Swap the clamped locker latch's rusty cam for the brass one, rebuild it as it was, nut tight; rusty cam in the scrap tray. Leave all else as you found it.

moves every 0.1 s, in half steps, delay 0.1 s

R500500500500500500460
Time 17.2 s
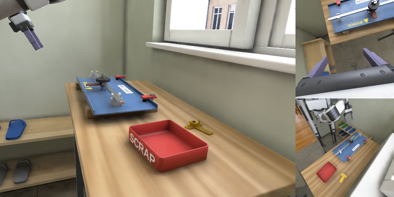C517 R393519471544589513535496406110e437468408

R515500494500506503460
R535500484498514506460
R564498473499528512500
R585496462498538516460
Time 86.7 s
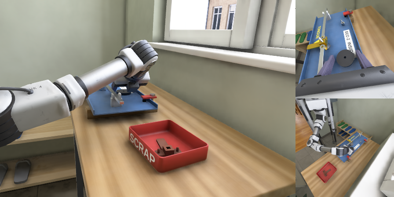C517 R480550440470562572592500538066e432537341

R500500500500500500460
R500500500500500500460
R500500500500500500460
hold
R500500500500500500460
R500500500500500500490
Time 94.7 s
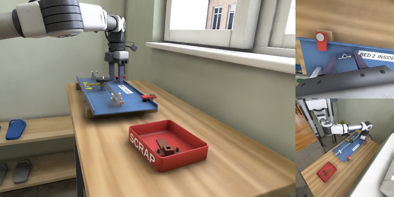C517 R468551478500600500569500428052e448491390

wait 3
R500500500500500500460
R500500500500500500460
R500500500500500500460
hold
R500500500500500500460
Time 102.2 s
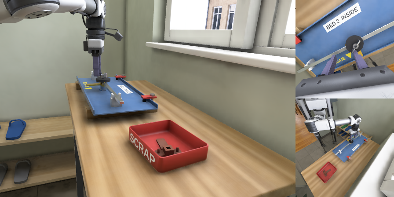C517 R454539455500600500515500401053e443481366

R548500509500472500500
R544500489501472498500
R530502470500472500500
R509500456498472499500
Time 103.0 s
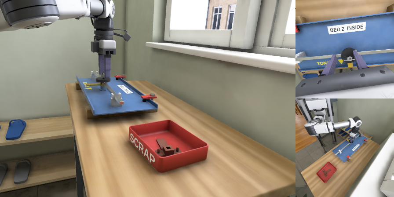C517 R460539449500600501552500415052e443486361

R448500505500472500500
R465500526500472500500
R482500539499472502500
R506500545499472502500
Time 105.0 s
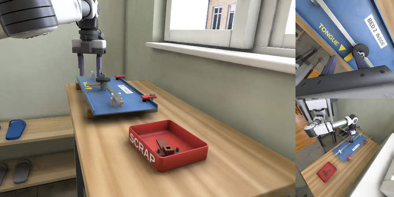C517 R449540449500600500600500496052e444491360

R543500490500472500500
R540500465501472498500
R532502449501472498500e489518456
R515502438500472500500e484520445
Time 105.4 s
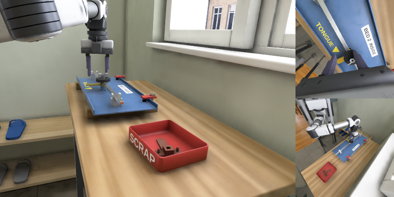C517 R456540449500600500599500516052e445493361

R498502438500472500500
R477500454498472499500
R464500475498472499500
R459500501499472502500
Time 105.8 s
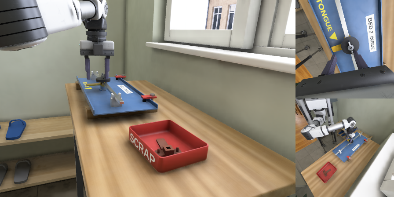C517 R456540438500600501594500535053e441496350

R461500521499472502500
R474500540500472500500
R489500547500472500500
R511500541500472500500e512486537
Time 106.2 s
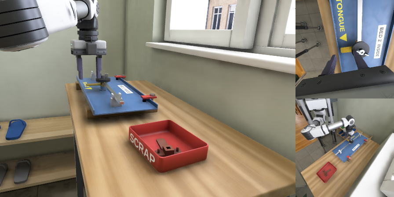C517 R450540440500600500585500552052e442496352

R532500527500472500500e505474526
R546500505500472500500e500482507
R554500486500470500500e497502490
R548500464500472500500e492510474
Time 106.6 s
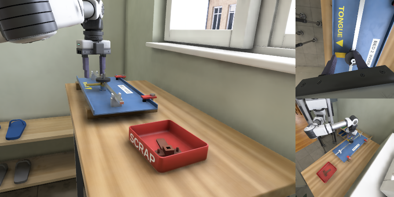C517 R454540446500600500573500568052e444493358

R537500458501474498500
R519500492501484498500
R500500533
R493500542
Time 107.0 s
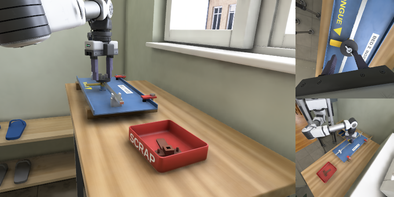C517 R462540441500600501560500580052e443495354

hold
hold
R501500498500500500500
hold
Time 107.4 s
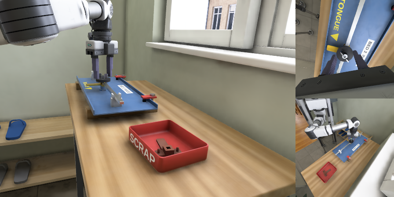C517 R461540446500600500560500580052e444494358

R500500500500500500460
R500500500500500500460
R500500500500500500460
R500500500500500500460
R500500500500500500465
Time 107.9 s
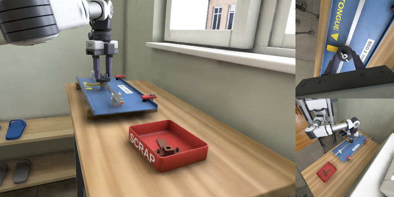C517 R461540446500600500560500580036e444494358

hold
hold
hold
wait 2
R500500500500532500500
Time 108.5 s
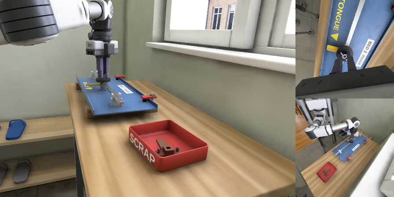C517 R461540446500600500560500580014e444494358

R500500500500564500500
R500500500500582500500
R500500500500582500500
R500500500502578501500
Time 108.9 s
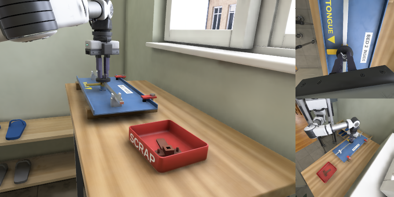C517 R461540446500600500583500555014e444492358

R500500500502572501500
R500500500500568500500
R500500500500562500500
R500500500500542500500
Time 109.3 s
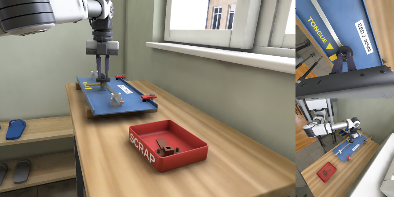C517 R461540446500600500600500503014e443488358

hold
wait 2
R500500500500504500538
hold
hold
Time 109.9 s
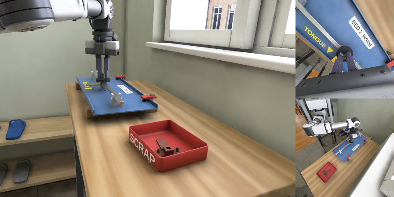C517 R461540446500600500600500491015e443488358

hold
hold
hold
hold
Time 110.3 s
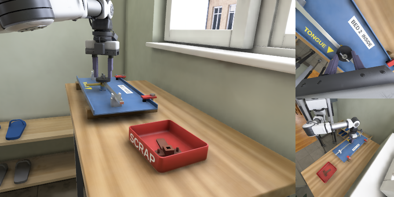C517 R461540446500600500599500490048e443488358

hold
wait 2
R500480500501500498528
R502460501504504498500
R502446507525526494500
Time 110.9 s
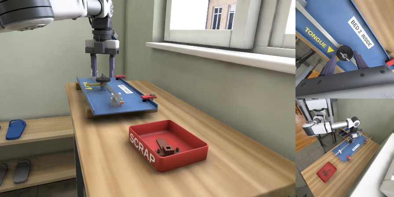C517 R461538446500600501599500489053e442487358

R503446510550550488500
R505444509561566479500e459518403
R505442506562568472500
R504442505557568466500
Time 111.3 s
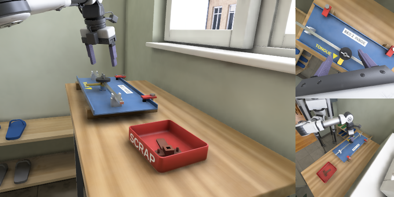C517 R462527448516594529590499456081e437487346

R500442497553568460500e452484435
R499442492547566455500e464474462
R497446490540558455500
R499464494526538470500
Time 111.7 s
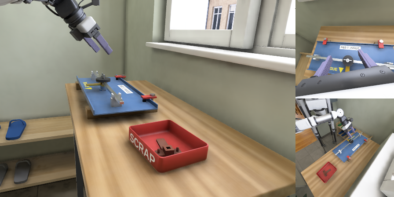C517 R461515447557570542560499420081e428485333

hold
hold
hold
hold
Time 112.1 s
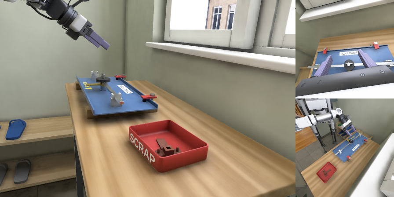C517 R461512446568561540551500414081e427482333

hold
hold
hold
hold
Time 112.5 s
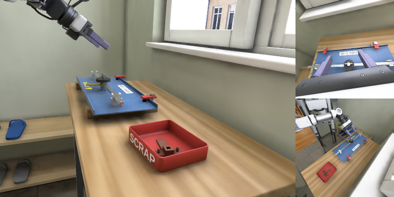C517 R461512446568561540551500414081e427482333

hold
hold
hold
hold
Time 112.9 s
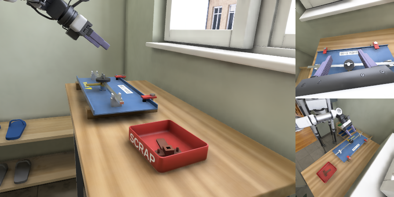C517 R461512446568561540551500414081e427482333

done
